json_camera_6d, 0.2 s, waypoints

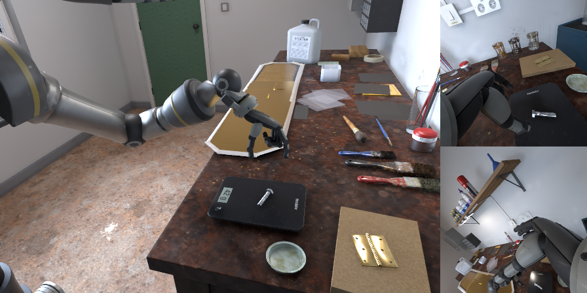R -93 -191 301, 23 -33 91, 97 4 -23, 81, tips 13 -10 103, 18 89 104, 3 90 105, -11 90 102, -24 88 86. L 117 20 705, 3 100 8, -99 2 15, 48, tips 13 2 104, 13 -80 104, 6 -37 63, -8 -33 55, -18 -32 49. Camera 481, -8 -87 -48
{"right": {"position": [-0.093, -0.191, 0.301], "rotation": [-0.041, -0.942, -0.333, 0.972, 0.040, -0.232], "gripper": 0.081, "thumb": [0.013, -0.010, 0.103], "index": [0.018, 0.089, 0.104], "middle": [0.003, 0.090, 0.105], "ring": [-0.011, 0.090, 0.102], "little": [-0.024, 0.088, 0.086]}, "left": {"position": [0.117, 0.020, 0.705], "rotation": [-0.143, 0.084, -0.986, -0.989, 0.021, 0.145], "gripper": 0.048, "thumb": [0.013, 0.002, 0.104], "index": [0.013, -0.080, 0.104], "middle": [0.006, -0.037, 0.063], "ring": [-0.008, -0.033, 0.055], "little": [-0.018, -0.032, 0.049]}}

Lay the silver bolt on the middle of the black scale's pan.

{"right": {"position": [-0.092, -0.191, 0.301], "rotation": [-0.038, -0.942, -0.333, 0.972, 0.044, -0.233], "gripper": 0.081, "thumb": [0.013, -0.010, 0.103], "index": [0.018, 0.089, 0.104], "middle": [0.003, 0.090, 0.105], "ring": [-0.011, 0.090, 0.102], "little": [-0.024, 0.088, 0.086]}, "left": {"position": [0.117, -0.011, 0.712], "rotation": [0.019, -0.116, -0.993, -0.992, 0.121, -0.033], "gripper": 0.047, "thumb": [0.013, 0.002, 0.104], "index": [0.013, -0.081, 0.104], "middle": [0.006, -0.037, 0.063], "ring": [-0.008, -0.033, 0.055], "little": [-0.018, -0.032, 0.049]}}
